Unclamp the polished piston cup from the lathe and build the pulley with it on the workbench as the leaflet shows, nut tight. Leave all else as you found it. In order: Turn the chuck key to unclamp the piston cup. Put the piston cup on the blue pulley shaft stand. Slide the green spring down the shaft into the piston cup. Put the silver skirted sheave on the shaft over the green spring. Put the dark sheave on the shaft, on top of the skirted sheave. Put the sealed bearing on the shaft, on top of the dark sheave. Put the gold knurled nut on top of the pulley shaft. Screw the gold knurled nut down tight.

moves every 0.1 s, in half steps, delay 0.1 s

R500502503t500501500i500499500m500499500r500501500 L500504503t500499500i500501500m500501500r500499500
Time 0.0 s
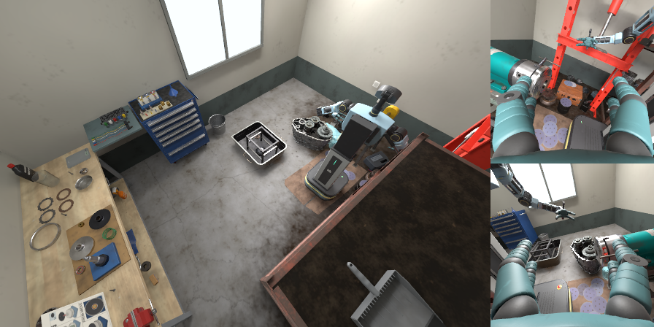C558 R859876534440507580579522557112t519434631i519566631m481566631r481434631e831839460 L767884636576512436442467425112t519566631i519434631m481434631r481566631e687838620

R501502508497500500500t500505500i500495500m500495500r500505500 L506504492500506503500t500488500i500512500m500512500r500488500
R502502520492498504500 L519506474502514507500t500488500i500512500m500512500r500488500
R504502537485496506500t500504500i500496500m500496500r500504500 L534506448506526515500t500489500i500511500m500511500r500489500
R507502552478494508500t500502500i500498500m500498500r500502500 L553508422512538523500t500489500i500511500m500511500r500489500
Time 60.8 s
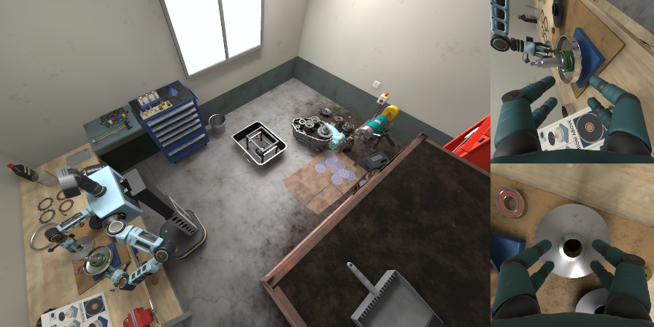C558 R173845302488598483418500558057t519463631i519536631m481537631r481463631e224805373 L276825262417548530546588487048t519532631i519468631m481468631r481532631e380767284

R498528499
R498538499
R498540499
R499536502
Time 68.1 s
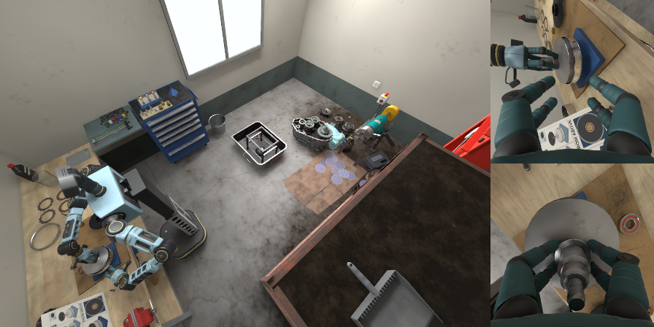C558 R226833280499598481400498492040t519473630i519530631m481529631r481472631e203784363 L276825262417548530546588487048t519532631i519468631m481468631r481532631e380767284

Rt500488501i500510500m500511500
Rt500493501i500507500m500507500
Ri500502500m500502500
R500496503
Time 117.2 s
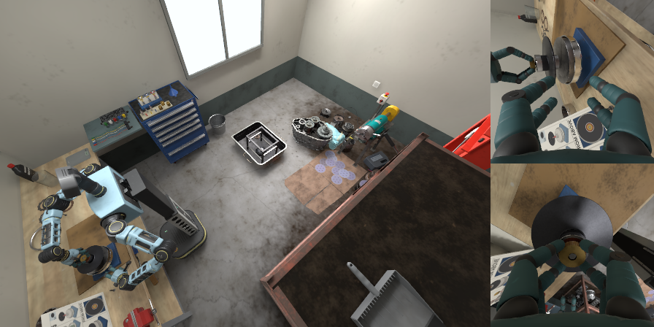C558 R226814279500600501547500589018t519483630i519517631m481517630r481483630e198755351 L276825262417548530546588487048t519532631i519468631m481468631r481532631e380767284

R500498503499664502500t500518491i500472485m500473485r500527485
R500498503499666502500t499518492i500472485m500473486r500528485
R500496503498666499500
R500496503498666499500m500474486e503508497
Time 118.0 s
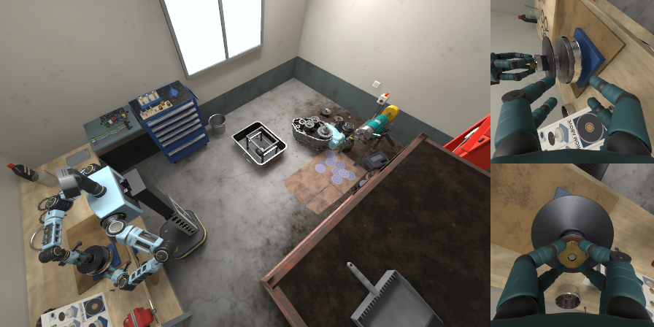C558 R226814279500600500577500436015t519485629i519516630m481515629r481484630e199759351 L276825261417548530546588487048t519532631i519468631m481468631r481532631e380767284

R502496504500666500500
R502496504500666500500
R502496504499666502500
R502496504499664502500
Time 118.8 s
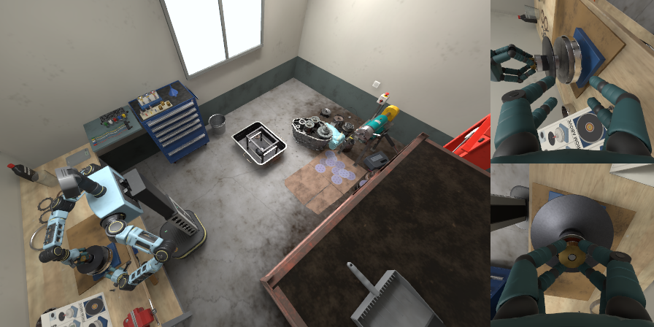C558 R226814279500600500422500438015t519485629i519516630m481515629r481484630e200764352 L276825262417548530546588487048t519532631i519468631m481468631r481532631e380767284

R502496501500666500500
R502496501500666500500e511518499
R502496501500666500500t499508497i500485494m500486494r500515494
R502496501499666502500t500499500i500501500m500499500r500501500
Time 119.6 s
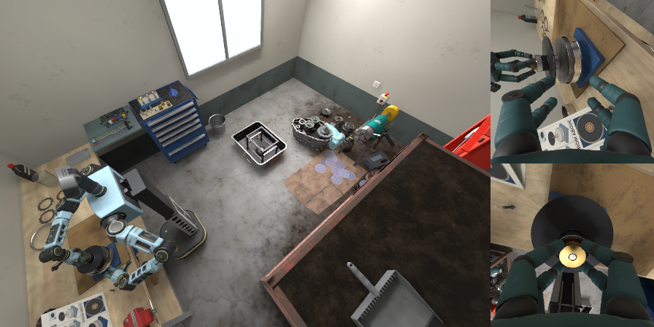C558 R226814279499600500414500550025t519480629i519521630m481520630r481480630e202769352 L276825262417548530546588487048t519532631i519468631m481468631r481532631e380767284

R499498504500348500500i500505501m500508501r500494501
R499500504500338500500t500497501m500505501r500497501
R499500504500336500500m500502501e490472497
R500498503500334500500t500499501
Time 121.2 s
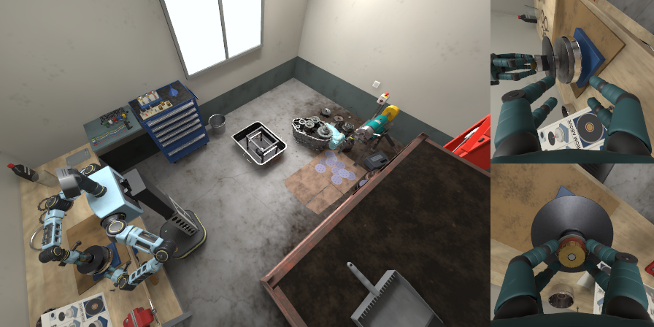C558 R226814279500600500599500484036t519474631i519526631m481526631r481474631e198757351 L276825262417548530546588487048t519532631i519468631m481468631r481532631e380767284

R502498504500336500500
R501498506500336500500e500486497
R500498503500334500500
R500498503500334500500
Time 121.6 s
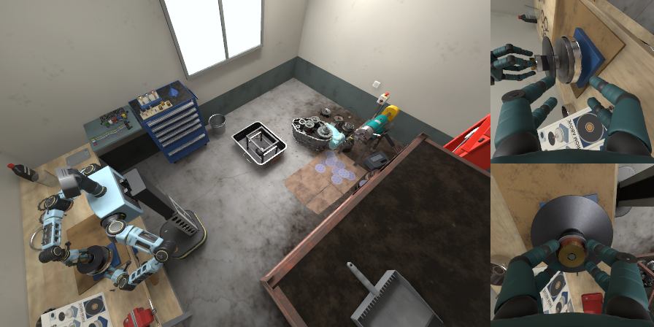C558 R226814279500600500574500567036t519474631i519526631m481526631r481474631e198755351 L276825262417548530546588487048t519532631i519468631m481468631r481532631e380767284

R500500503500334500500
R500500503500334500500e501486496
R499500504499362502500
R500498503499408502500
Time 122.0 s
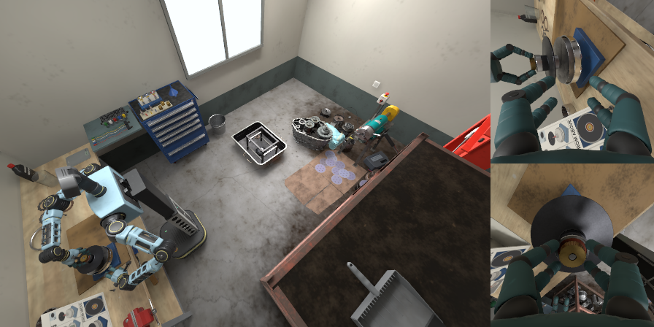C558 R226814279500600500497500600036t519474631i519526631m481526631r481474631e198754350 L276825262417548530546588487048t519532631i519468631m481468631r481532631e380767284

hold
hold
hold
hold
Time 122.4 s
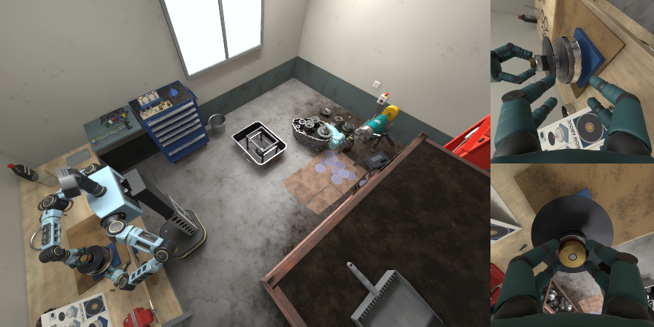C558 R226814279499600500477500597036t519474631i519526631m481526631r481474631e198753350 L276825262417548530546588487048t519532631i519468631m481468631r481532631e380767284

hold
R499498504500550500500t500512500i500488500m500488500r500512500
R501498506500600500500t500504499i500494499m500495499r500505499
R501498506498640499500t500511497i500483495m500483495r500517495
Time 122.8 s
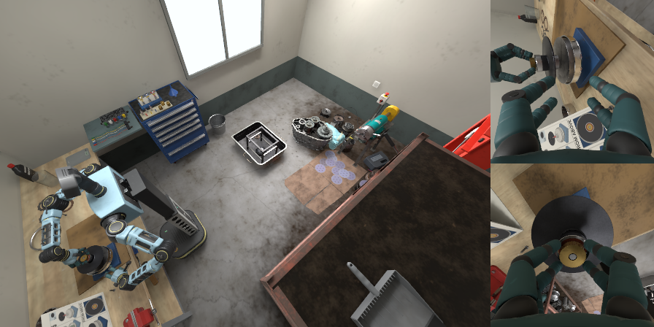C558 R226814279499600500496500600023t519481631i519520631m481520631r481480631e198754351 L276825262417548530546588487048t519532631i519468631m481468631r481532631e380767284

R502500504498656499500t500501500i500499500m500499500r500505500
R500500503498662499500t500501500i500498500m500498500r500501500e502510501
R500498503500664500500t500509497i500486495m500486495r500514495
R500500503500666500500t500518492i500473487m500473487r500526487
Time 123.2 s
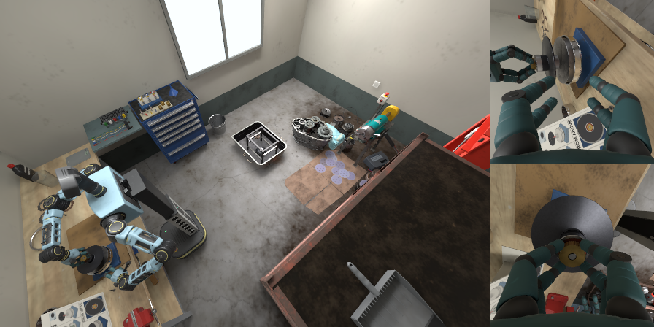C558 R226814279500600500573500569019t519482630i519517630m481517630r481483630e198755351 L276825262417548530546588487048t519532631i519468631m481468631r481532631e380767284

R500500503500666500500t500521490i500468482m500469483r500531482e504508498
R500498503500666500500t500519491
R500498503500666500500i500470483m500472484r500530483
R500498503500666500500t499518492
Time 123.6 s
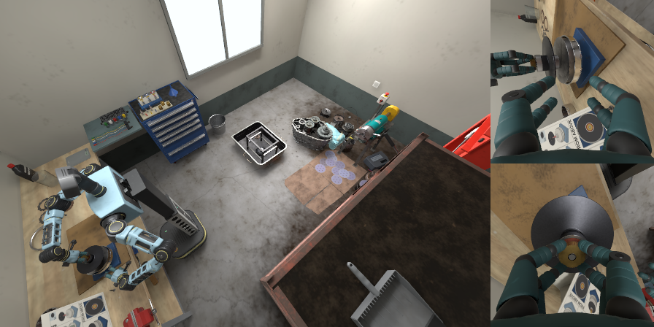C558 R226814279500600500599500487015t520485629i519516630m481515630r481485630e198757351 L276825262417548530546588487048t519532631i519468631m481468631r481532631e380766284

R502498504500666500500e503510500
R502496504498666499500
R502496504500666500500
R502496504500666500500
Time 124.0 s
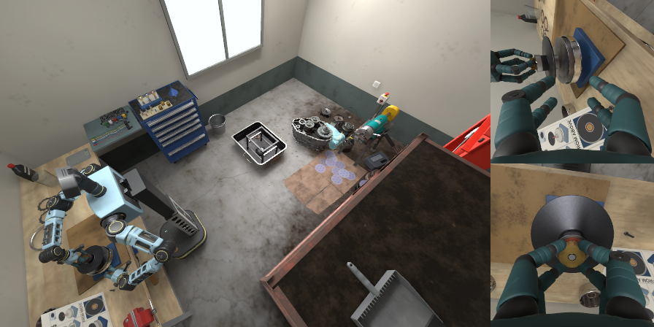C558 R226814279500600500552500414015t519484629i519516630m481515630r481485630e199759351 L276825261417548530546588487048t519532631i519468631m481468631r481532631e380767284

R502496504500666500500e504512501
R502496504499666502500
R502496504499666502500
R502496504499666502500
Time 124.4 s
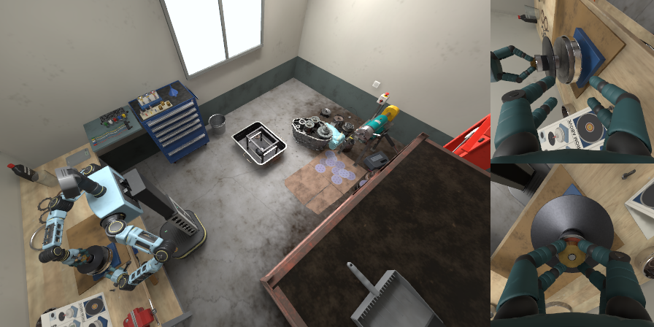C558 R226814279500600500466500406015t519484629i519516630m481515630r481485630e199762351 L276825262417548530546588487048t519532631i519468631m481468631r481532631e380766284

R502496504498664499500e506516499
R502496504498664499500
R503496503498666499500
R503496503499666502500
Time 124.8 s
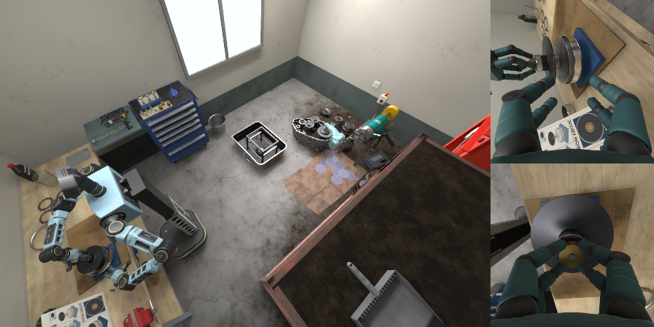C558 R226814279500600500406500467015t519485629i519516630m481515630r481484630e200765352 L276825261417548530546588487048t519532631i519468631m481468631r481532631e380766284

R503496503499666502500t499513494i500477488m500478489r500523488e510516498
R502496501500666500500t500505498i500492497m500492497r500508497
R502496501500650500500t500499500i500501500m500501500r500499500
R500496503500566500500t500497500i500503500m500503500r500497500
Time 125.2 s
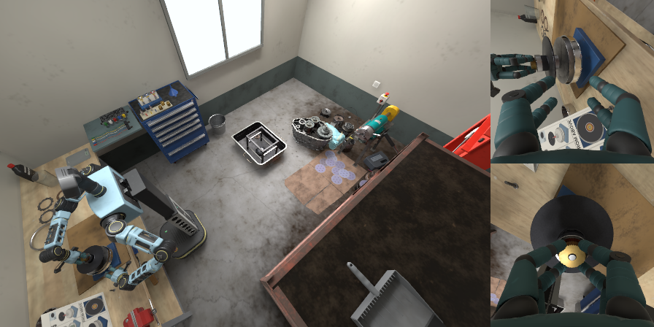C558 R226814279500600500414500552018t520483629i519517630m481517630r481483630e202768352 L276825262417548530546588487048t519532631i519468631m481468631r481532631e380767284

R500496503500470500500t500495500i500504500m500504500r500495500
R500498503500394500500t499492501i500507500m500507500r500492500
R500498503500356500500i500508500m500508500r500492500e490476500
R499500504500342500500i500505501m500508501r500495501
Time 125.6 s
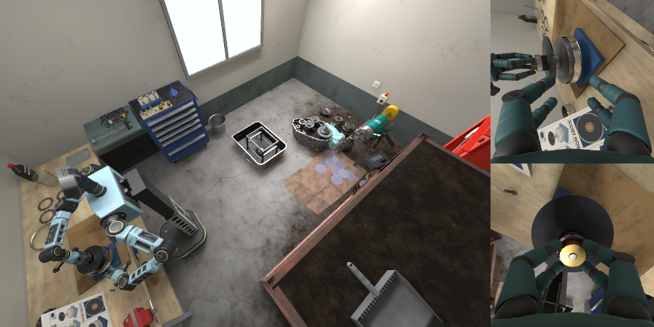C558 R226814279500600500403500523032t519476630i519524630m481524630r481476630e202767352 L276825262417548530546588487048t519532631i519468631m481468631r481532631e380767284

R499498504500336500500t500498501m500503501
R499498504500334500500m500500501
R500498503500334500500i500499500e493478499
R500498503500334500500m500499500
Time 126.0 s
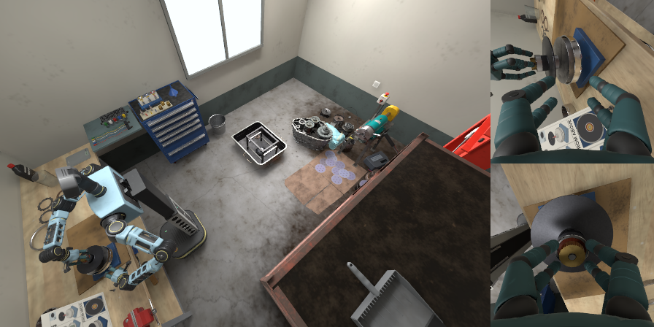C558 R226814279500600500420500439036t519474631i519527631m481527631r481474631e200764352 L276825262417548530546588487048t519532631i519468631m481468631r481532631e380767284

R500498503500334500500
R500500503500334500500
R500500503500334500500e496482499
R500498503500334500500
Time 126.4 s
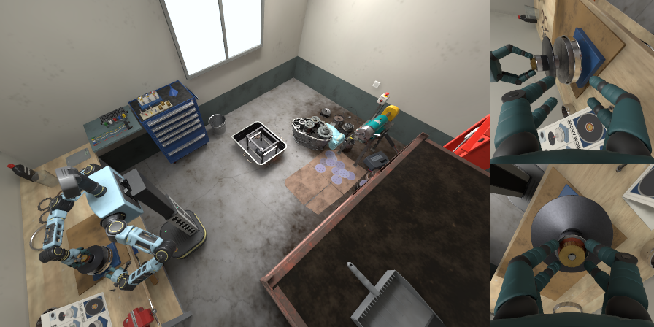C558 R226814279500600499498499400036t519474631i519526631m481526631r481474631e199761351 L276825262417548530546588487048t519532631i519468631m481468631r481532631e380767284

R499498504500334500500
R500498503502334501500
R500498503502334501500e501480493
R500498503502334501500
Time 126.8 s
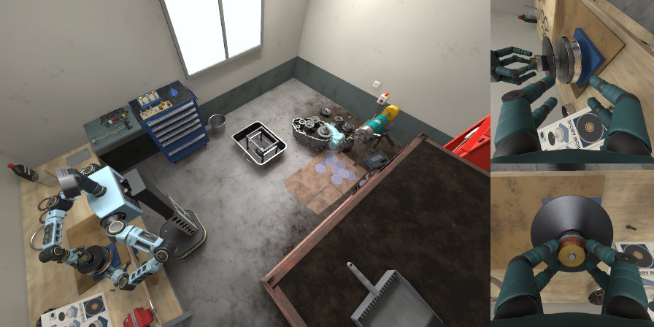C558 R226814279500600500576500436036t519474631i519526631m481526631r481474631e199758351 L276825262417548530546588487048t519532631i519468631m481468631r481532631e380767284

R502498504500334500500
R500498503500334500500
R501500506500334500500
R499500504502332501500e502484494
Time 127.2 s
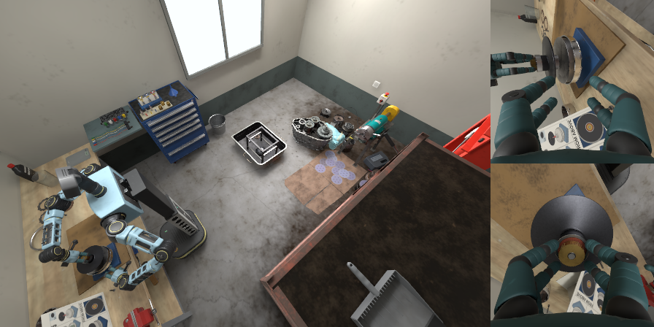C558 R226814279500600500598500519036t519474631i519526631m481526631r481474631e198757351 L276825262417548530546588487048t519532631i519468631m481468631r481532631e380767284

R500500503502332501500
R500498503500334500500
R502498504500350500500t500506500i500494500m500494500r500506500
R500498503500434500500t500512500i500488500m500488500r500512500
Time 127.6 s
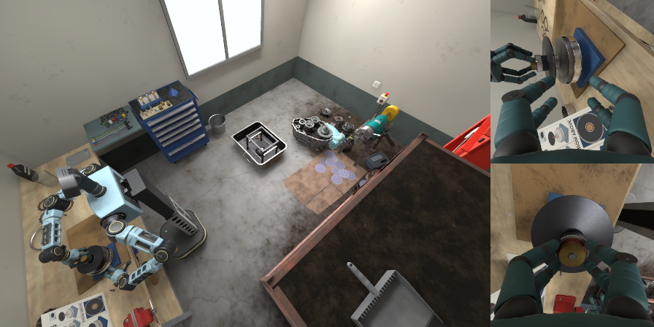C558 R226814279500600500547500588033t519475631i519525631m481525631r481475631e198755351 L276825261417548530546588487048t519532631i519468631m481468631r481532631e380767284

R500498503500530500500t500503499i500496499m500496499r500504499
R500498503500606500500t500509497i500485495m500485495r500515495e503500497
R500500503500644500500t500515493i500476489m500477489r500522490
R500498503500658500500t500517493i500474488m500474488r500525488
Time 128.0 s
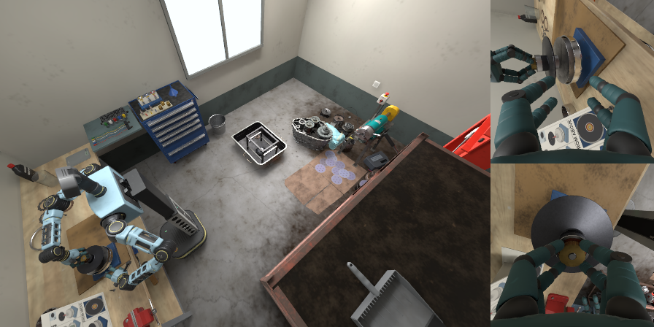C558 R226814279500600500572500570017t519483630i519516630m481516630r481484630e198755351 L276825262417548530546588487048t519532631i519468631m481468631r481532631e380767284

R500498503499664502500t500517493i500473486m500474487r500527487
R500498503499666502500t499518492i500470484m500472485r500529484
R500498503500668500500e503508500
R500496503498668499500
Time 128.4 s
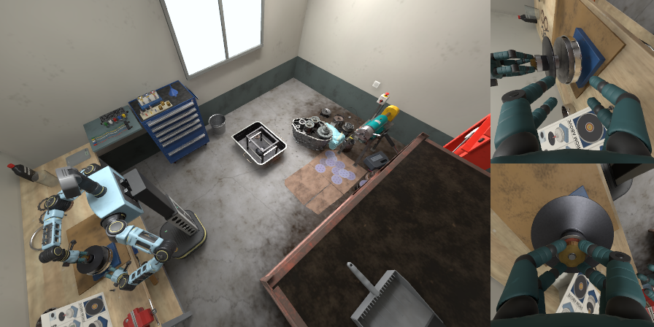C558 R226814279500600500599500489015t519484629i519516630m481515629r481484630e198757351 L276825262417548530546588487048t519532631i519468631m481468631r481532631e380767284

R500496503498668499500
R502496504500666500500
R502496504500664500500
R502496504500652500500
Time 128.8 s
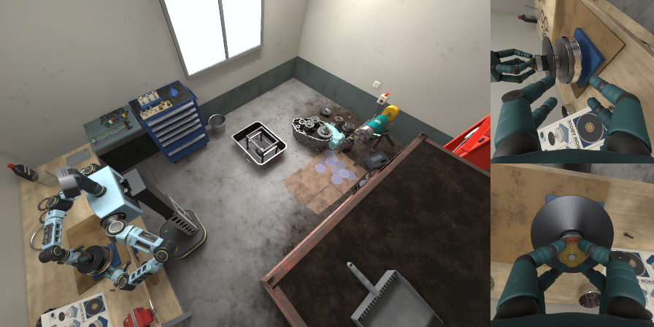C558 R226814279500600500553500415015t519484629i519516630m481515629r481484630e199759351 L276825261417548530546588487048t519532631i519468631m481468631r481532631e380767284

R502496504499632502500e503506500
R502496504499592502500
hold
Rt499515493i500474486m500475487r500526486
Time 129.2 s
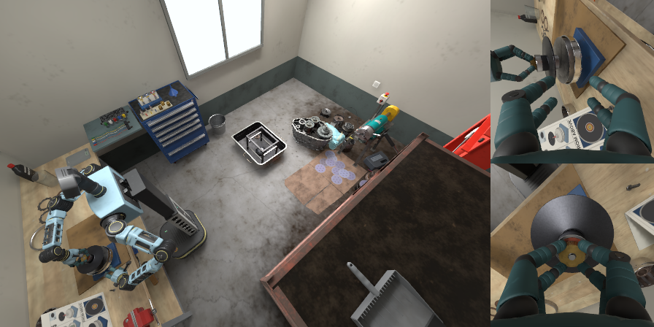C558 R226814279500600500498500400015t519484629i519516630m481515629r481484630e199760351 L276825261417548530546588487048t519532631i519468631m481468631r481532631e380767284

Rt499511496i500480491m500481492r500520491
hold
hold
R502496504500516500500
R502496504500532500500
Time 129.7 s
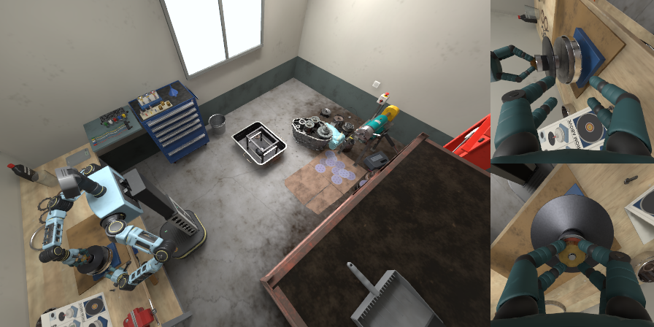C558 R226814279500600500495500400016t519484629i519516630m481516630r481484630e199760351 L276825261417548530546588487048t519532631i519468631m481468631r481532631e380767284

R502496504500544500500
R502496504500548500500t499514494i500476488m500477489r500524488
R502496504500550500500t499516493i500473486m500474487r500527486
R502496504498552499500t500518492i500470483m500471484r500529483
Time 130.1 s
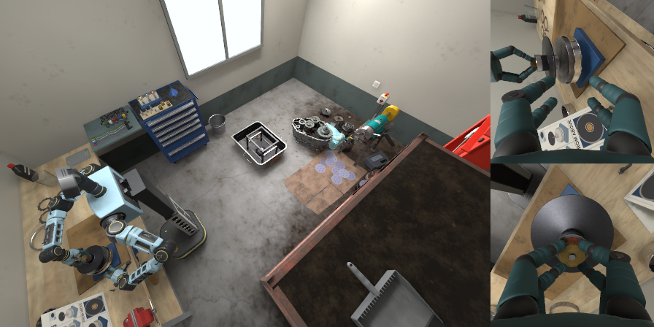C558 R226814279500600500473500404015t519484629i519516630m481515630r481484630e199761351 L276825261417548530546588487048t519532631i519468631m481468631r481532631e380767284

R502496504498552499500t500515493i500474486m500475487r500526486
R502496504500552500500t499517493i500472485m500473486r500528485
R502496504500552500500t499517492i500471483m500472484r500529483
R503496503500552500500
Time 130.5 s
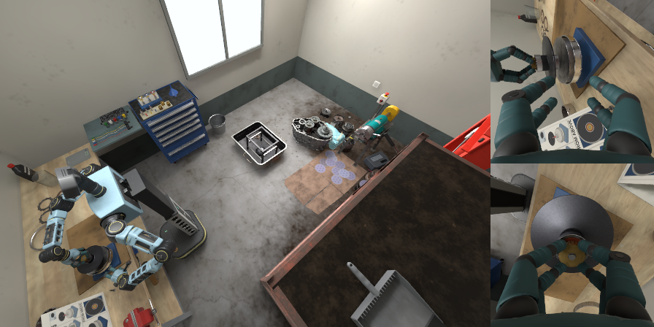C558 R226814279500600500447500415015t519484629i519516630m481515630r481484630e199763352 L276825261417548530546588487048t519532631i519468631m481468631r481532631e380767284

R502496504500550500500t499515494i500474486m500475487r500526486
R502496504500550500500t499516493i500472485m500474486r500528485e501498498
R502496504500550500500t499517492i500471483m500472484r500529483
R503496503500552500500t499515494i500474486m500475487r500526486
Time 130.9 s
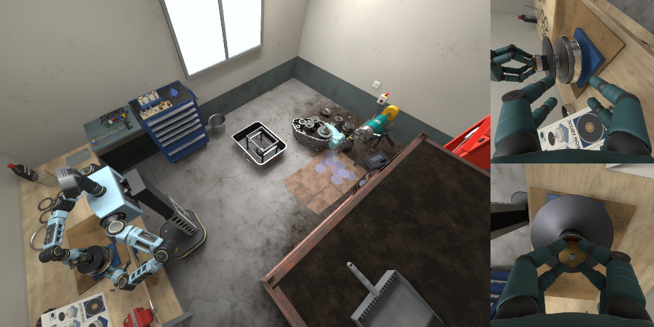C558 R226814279500600500426500433015t519484629i519516630m481515630r481484630e200763352 L276825262417548530546588487048t519532631i519468631m481468631r481532631e380767284

R503496503500552500500t499511496i500480490m500481491r500520490
R503496503500552500500t499513495i500477488m500478489r500524488
R502496504499552502500t499515494i500473486m500475487r500527486
R502496504499552502500t499518492i500470483m500472484r500529483
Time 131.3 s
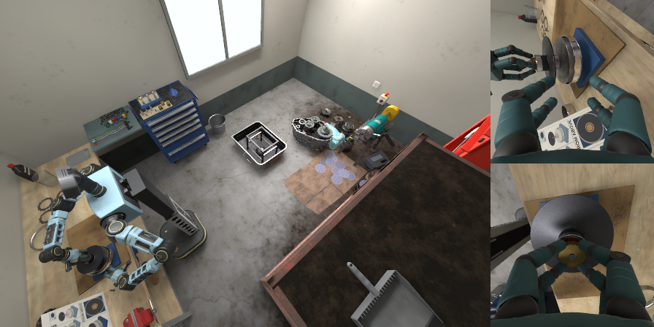C558 R226814279500600500410500456015t519484629i519516630m481515630r481484630e200764351 L276825262417548530546588487048t519532631i519468631m481468631r481532631e380767284

R502496504497552500500
R502496504498552499500
R502496501500552500500r501529484
R502496501500550500500
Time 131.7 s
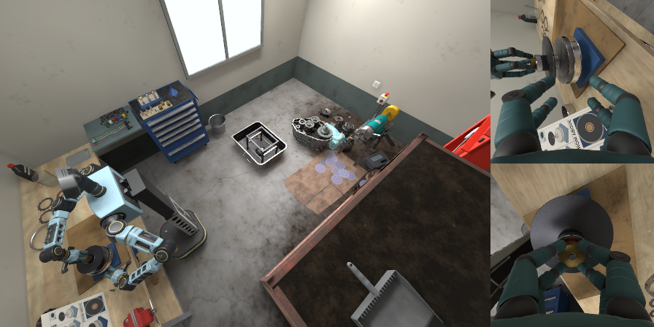C558 R226814279500600500402500482015t519484629i519515630m481515630r481485629e200765352 L276825261417548530546588487048t519532631i519468631m481468631r481532631e380767284

R502498504500492500500
hold
hold
hold
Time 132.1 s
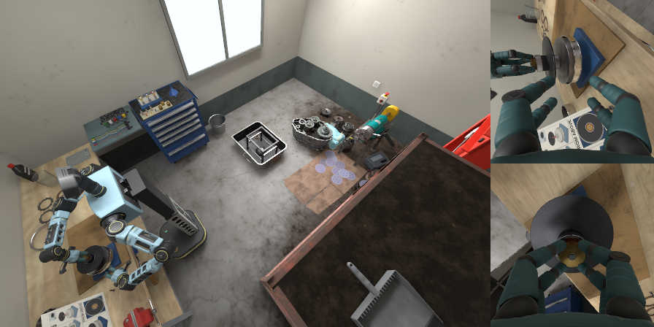C558 R226814279500600500401500485015t519485629i519516630m481515630r481484630e201766352 L276825262417548530546588487048t519532631i519468631m481468631r481532631e380767284

hold
R501498498500504500500
R501498496500510500500
R499498494500514500500
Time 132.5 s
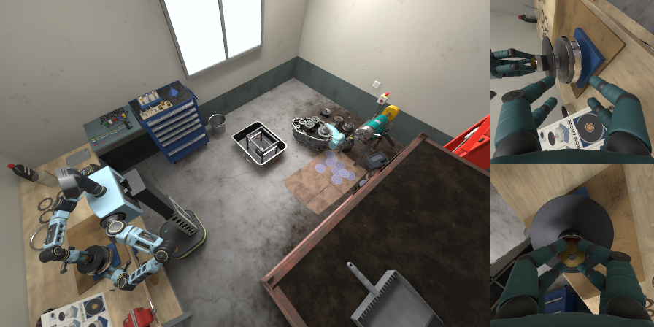C558 R226814279500600500401500484014t519485629i519516630m481515629r481484630e201766352 L276825262417548530546588487048t519532631i519468631m481468631r481532631e380767284

R499498494497516500500
R499498494497518500500
R499498494499520502500
R501498496500520500500
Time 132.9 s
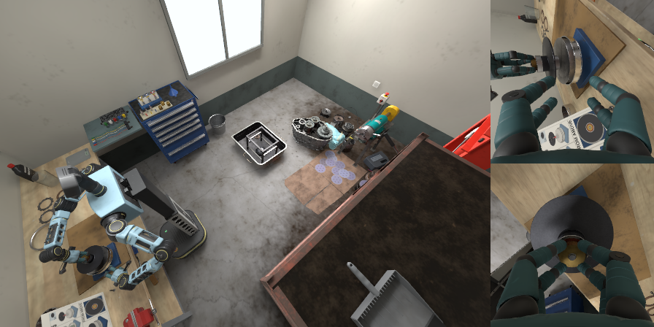C558 R226814279500600500400500492014t519484629i519515630m481515630r481485630e201766351 L276825262417548530546588487048t519532631i519468631m481468631r481532631e380767283

R501498496500520500500
R501498496498522499500
R501498496498522499500
R501498496500522500500
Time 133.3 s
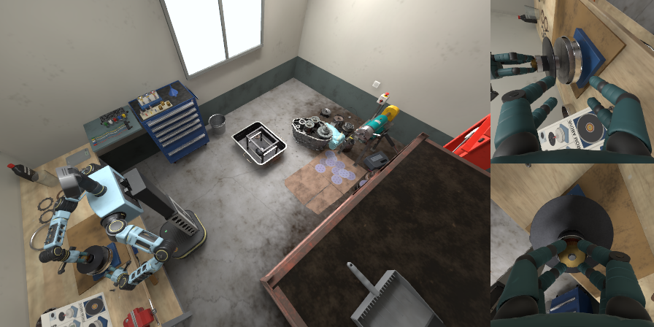C558 R226814279500600500400500502014t519484629i519515630m481516630r481485630e202767351 L276825262417548530546588487048t519532631i519468631m481468631r481532631e380767283

R501498496499522502500
R499498494499524502500
R499498494499524502500
R499498494500520500500t500517492i501472484m501470484r501528484
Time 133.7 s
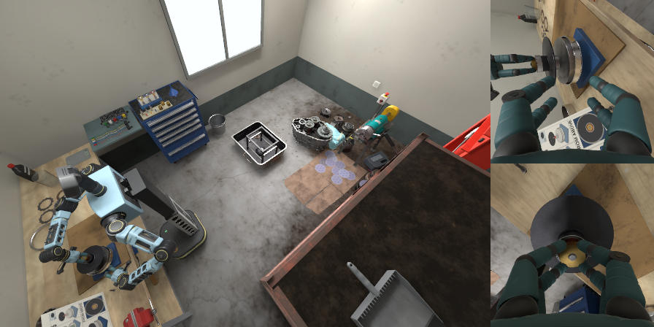C558 R226814279500600500401500511014t519484629i519515630m481517630r481486629e202767351 L276825262417548530546588487048t519532631i519468631m481468631r481532631e380767283

R499498494500518500500
R499498494498516499500
R500500500500498500500
Ri501473484m501469483r501528484
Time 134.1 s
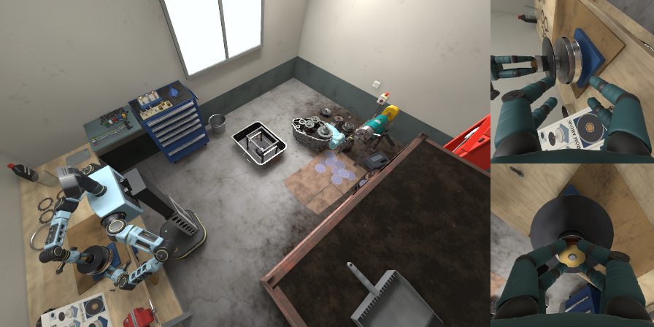C558 R226814279500600500401500516013t520485629i519514629m481517630r481486629e202767351 L276825262417548530546588487048t519532631i519468631m481468631r481532631e380767283

hold
hold
hold
R500498503500500500500
hold
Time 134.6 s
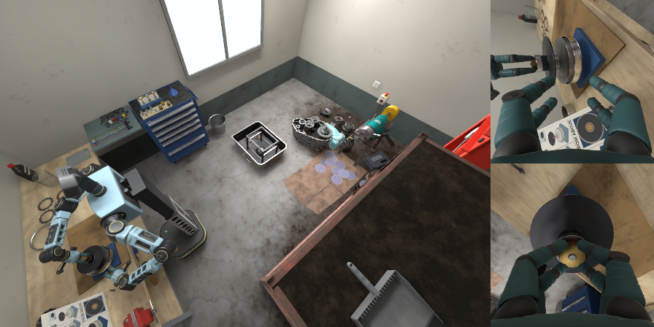C558 R226815279500600501401499512012t520486629i519514629m481517630r481485629e202767351 L276825262417548530546588487048t519532631i519468631m481468631r481532631e380767283

hold
hold
R500498503500500500500
hold
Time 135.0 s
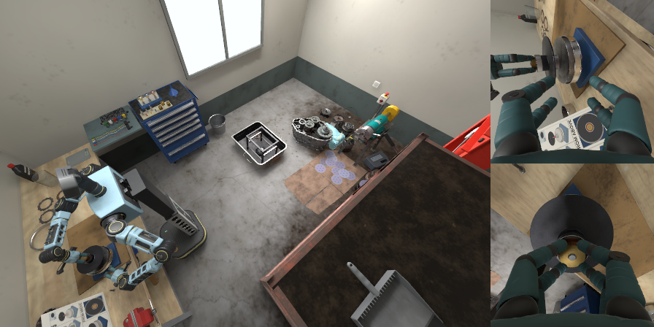C558 R226814279500600501401499510013t520486629i519514629m481516630r481485630e202767351 L276825262417548530546588487048t519532631i519468631m481468631r481532631e380767284

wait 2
R502500501t499513495i500478489m500477489r500522489
R502496501497504500500t500504498i500492497m500492497r500508497
R502482501t500499500i500501500m500501500r500499500
R500464500
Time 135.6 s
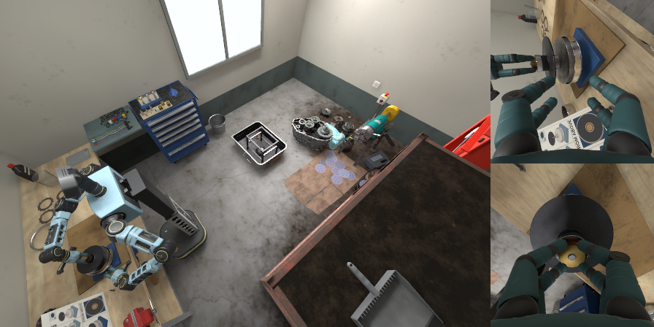C558 R226814279499600501400499510014t520485629i519515630m481517630r481484630e202767351 L276825262417548530546588487048t519532631i519468631m481468631r481532631e380767284

R494446508496502502500t500498500i500502500m500502500r500498500
R483438517495502506500t500495501i500505500m500504500r500496500
R459452541489500514500t499481502i500519501m500517501r500482501
R437468562482500522500t499473502i500527501m500526501r500473501
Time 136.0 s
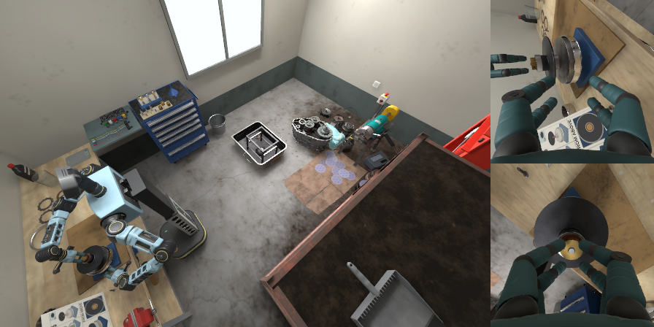C558 R225807280498600499401498511022t520481629i519519630m481521630r481480630e199764353 L276825261417548530546588487048t519532631i519468631m481468631r481532631e380767284

R416486581477500528500t499478501i500523501
R405498593475500531500t499487500m500514500r500485500e425504615
R398504598474500533500i500507500e430500628
R397506599472500534500e439500639
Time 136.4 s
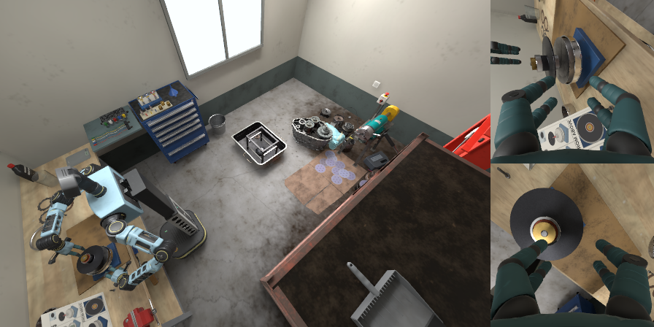C558 R211804291483598486402485512072t519455631i519544631m481544631r481456631e187765370 L276825262417548530546588487048t519532631i519468631m481468631r481532631e380767284

R397508602474500535500e450494645
R397510602474500535500m500501500
R397510602474502535500
R396510601472502534500
